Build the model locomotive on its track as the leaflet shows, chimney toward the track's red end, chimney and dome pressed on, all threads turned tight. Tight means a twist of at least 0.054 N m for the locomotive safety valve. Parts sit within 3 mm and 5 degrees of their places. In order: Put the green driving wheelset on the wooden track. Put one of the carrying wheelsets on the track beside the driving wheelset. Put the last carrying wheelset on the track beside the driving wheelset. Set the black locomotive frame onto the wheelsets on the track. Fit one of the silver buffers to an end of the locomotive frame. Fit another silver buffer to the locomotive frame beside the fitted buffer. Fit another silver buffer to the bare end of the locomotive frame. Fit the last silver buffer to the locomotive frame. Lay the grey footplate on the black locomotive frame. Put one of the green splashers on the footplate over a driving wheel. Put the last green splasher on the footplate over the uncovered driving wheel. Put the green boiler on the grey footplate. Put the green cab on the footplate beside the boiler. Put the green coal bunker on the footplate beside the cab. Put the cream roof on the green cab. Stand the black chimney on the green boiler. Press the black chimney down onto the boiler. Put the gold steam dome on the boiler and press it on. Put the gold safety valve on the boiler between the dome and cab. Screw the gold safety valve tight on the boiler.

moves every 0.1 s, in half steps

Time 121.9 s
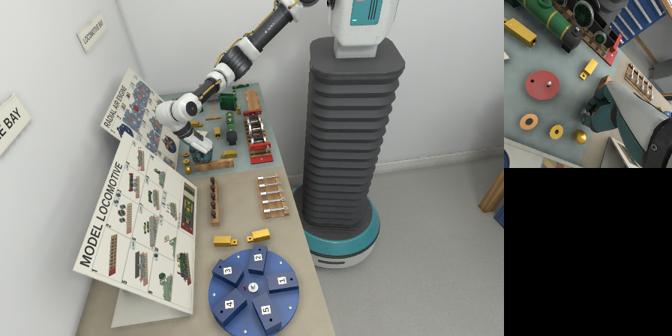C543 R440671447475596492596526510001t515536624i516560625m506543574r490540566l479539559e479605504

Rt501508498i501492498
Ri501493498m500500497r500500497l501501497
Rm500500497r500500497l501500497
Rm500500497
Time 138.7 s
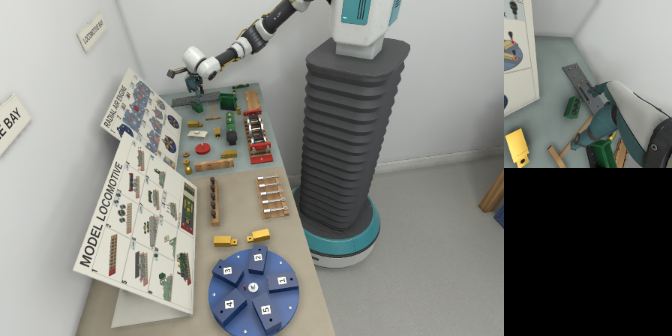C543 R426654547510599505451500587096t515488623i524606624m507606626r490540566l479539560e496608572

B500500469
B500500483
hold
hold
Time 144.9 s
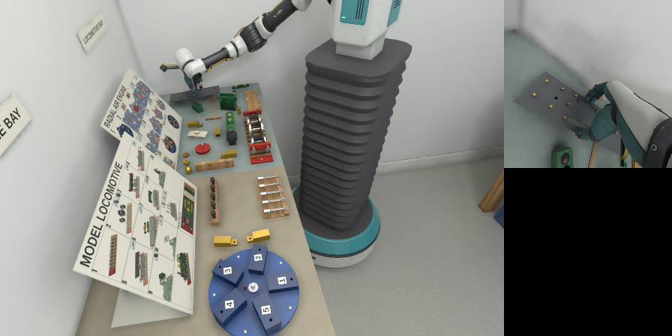C543 R416662573505600500486500599061t514510625i524584625m507587625r490543557l478542551e495607574

R507430491496488492500
R509444489496488492500
R509456489496486492500
R510460487496486492500
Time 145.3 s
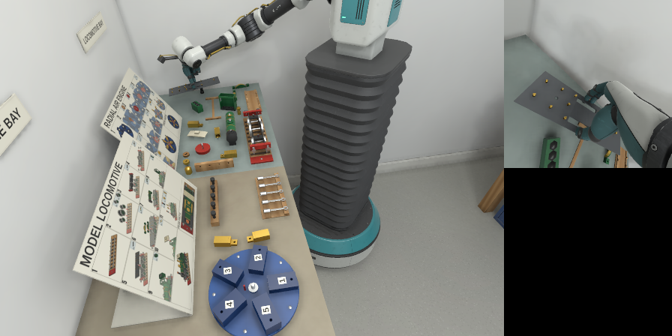C543 R417652571511599498477504597061t514510625i524584625m507587626r490543556l479542551e493599581

R511460486495482491500
R515458481493476487500
R516460477491470483500
R518466474489468481500
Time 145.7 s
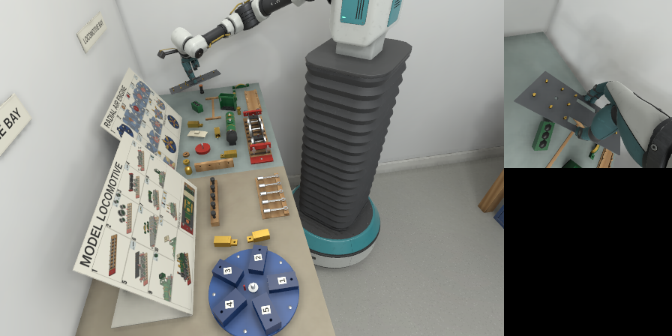C543 R420645567521598496461512591061t514510625i524584625m507587626r490543556l479542551e491588588

R517476475491468483500
R516484477492472484500
R515492478492474484500
R515496478491476485500
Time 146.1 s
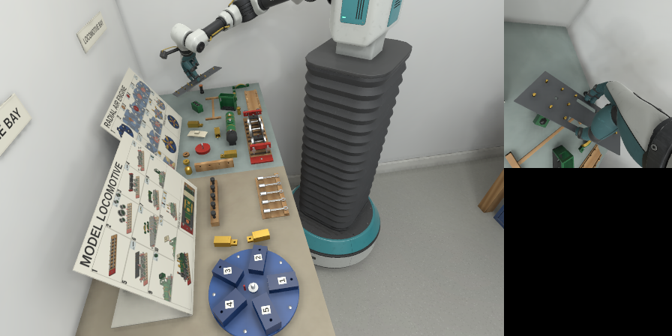C543 R424643563533594496446522581061t514510625i524584625m507587626r490543556l479542551e489581591

R515496478491474485500
R517496475492470484500
R520496472491468483500
R520496472491466483500
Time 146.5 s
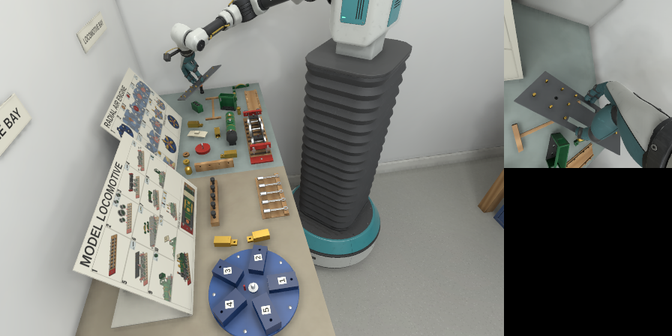C543 R427643558545590499434534567061t514510625i524584625m507587626r490543556l479542551e489581590

R517496475491468483500
R516496477491472485500
R513496480494480488500
R511496486496484492500
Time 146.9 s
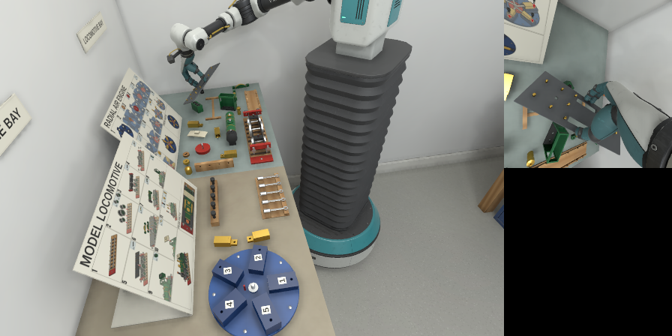C543 R430643554553585504427544552061t514510625i524584625m507587626r490543556l479542551e489583589

R507496491497490495500
hold
hold
R503496500
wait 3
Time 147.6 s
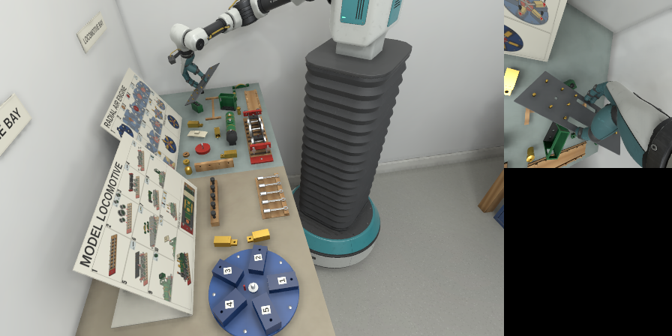C543 R430643553554584504426545549061t514510625i524584625m507587626r490543556l479542551e489584588

B500500504
B500500517
B501500536
B501499551
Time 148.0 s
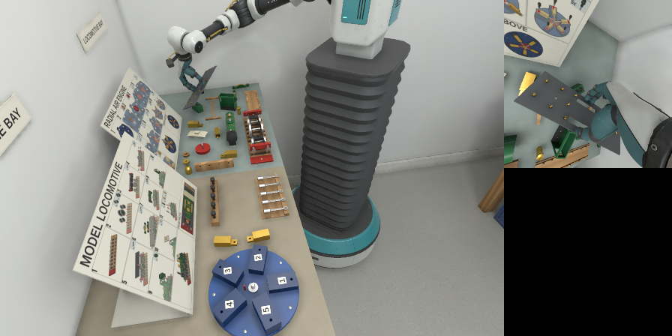C543 R428643542554584508422545544061t514510625i524584625m507587626r490543556l479542551e485584583

B502499559
B502499561
B502499557
B501500545
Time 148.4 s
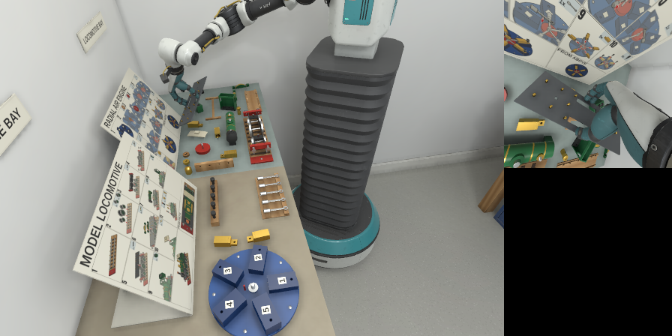C543 R425643512551584518416545530061t514510625i524584625m507587626r490543556l479542551e474584563

B500500528
R506494502500500500500
R505494504
hold
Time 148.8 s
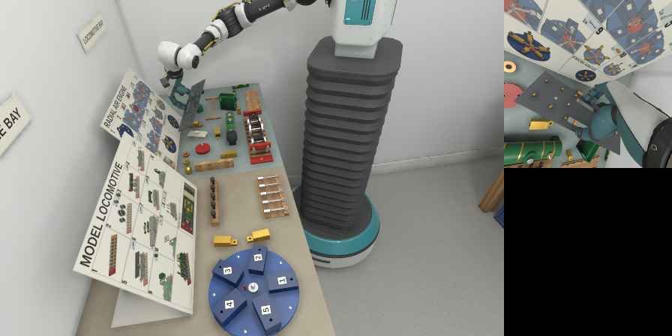C543 R426643508551584519415545527061t514510625i524584625m507587626r490543556l479542551e472585557

hold
hold
R508496496500492497500
R515496494498484493500
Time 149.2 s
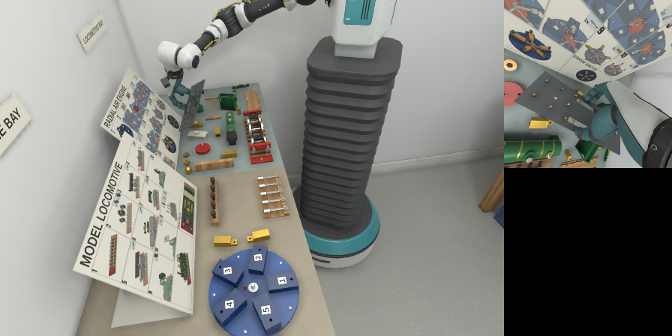C543 R427643507552583521415547524061t514510625i524584625m507587626r490543556l479542551e472585557

R522496492496474489500
R525496492496470486500
R529496490497466485500
R530496488495464483500
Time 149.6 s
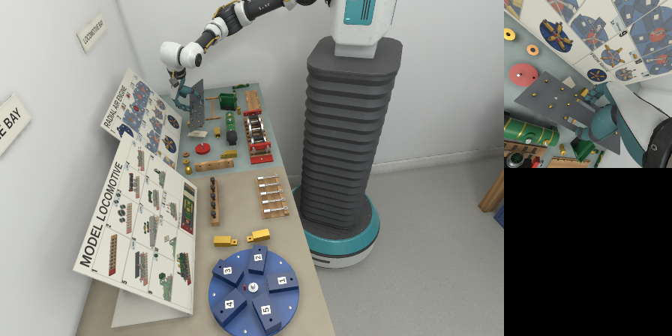C543 R431643506554579530417555504061t514510625i524584625m507587626r490543556l479542551e472583558

R531496487494462485500
R530496488494464485500
R530496488495464483500
R528498487495464483500
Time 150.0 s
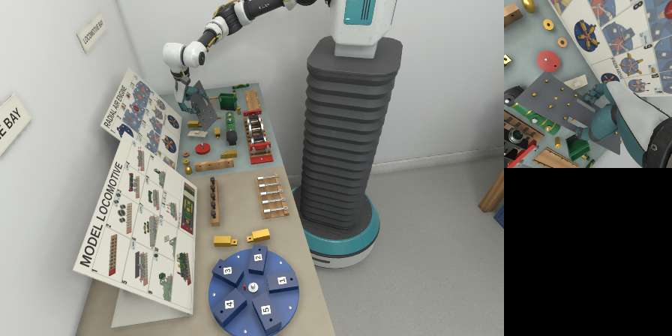C543 R437643504553574541425564481061t514510625i524584625m507587626r490543556l479542551e472583558

R530498488494462485500
R529498490494464485500
R529496490494464485500
R530496488494464485500
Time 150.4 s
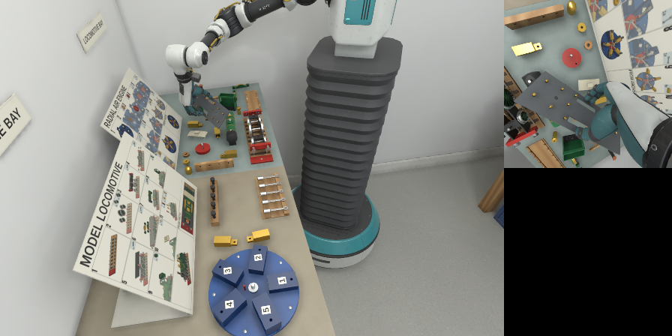C543 R442644502549570552440570461061t514510625i524584625m507587626r490543556l479542551e473585558

R530496491493462487500
R529496492493464487500
R529496492493464487500
R527496491493464487500
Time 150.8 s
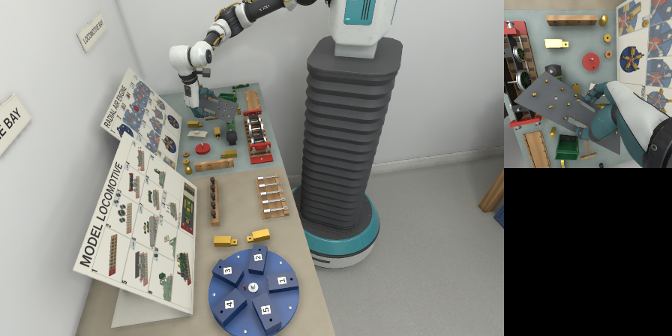C543 R448644501541569560460572444060t514510625i524584625m507587626r490543556l479542551e473585558

R527496491493464487500
R526496493492464488500
R526496493492466488500
R525496494492466488500
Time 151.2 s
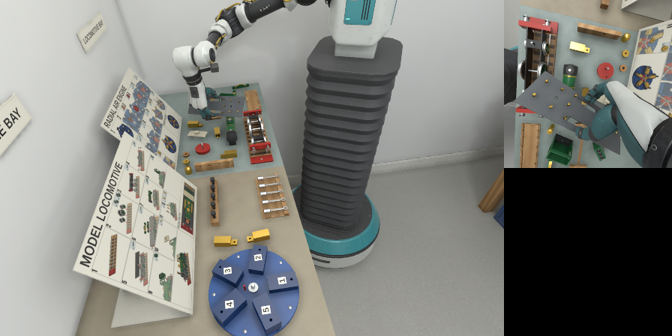C543 R452644500531569565482572433060t514510625i524584625m507587626r490543556l479542551e473586558

R526494493490464487500
R526494493490464487500
R527496491490464487500
R529496492490464487500
